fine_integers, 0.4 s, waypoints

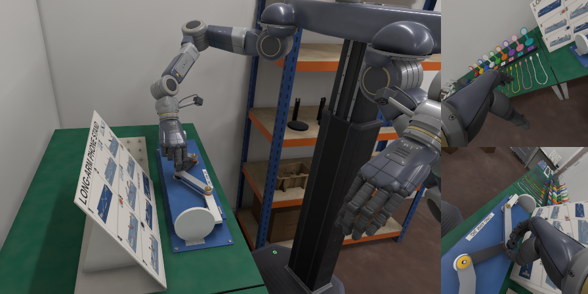R 446 -155 98, 0 0 -100, 16 99 0, 28, tips 15 25 124, 24 67 125, 6 68 125, -10 43 56, -22 41 51. L 337 397 280, 0 0 -100, -100 0 0, 96, tips 15 12 123, 21 -106 124, 4 -106 125, -13 -107 122, -28 -104 102. Base. Camera 781 629 613, -47 -75 -47, -87 50 6
44609,-15508,9825,2535,31311,-48,2767,1540,2516,12428,2371,6727,12508,604,6840,12550,-1003,4259,5573,-2169,4141,5082,33678,39660,27980,-22236,22181,55,9600,1507,1200,12308,2108,-10567,12423,401,-10621,12529,-1253,-10689,12155,-2814,-10438,10221,0,0,0

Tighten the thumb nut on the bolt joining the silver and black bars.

44627,-15347,9841,-9853,29814,3,3379,1559,2297,12431,2365,7107,12511,599,7036,12553,-1003,4059,6173,-2169,3941,5582,33753,39767,27907,-22244,22188,64,9600,1507,1200,12308,2108,-10568,12423,401,-10622,12529,-1253,-10689,12155,-2814,-10439,10221,20,-13,3
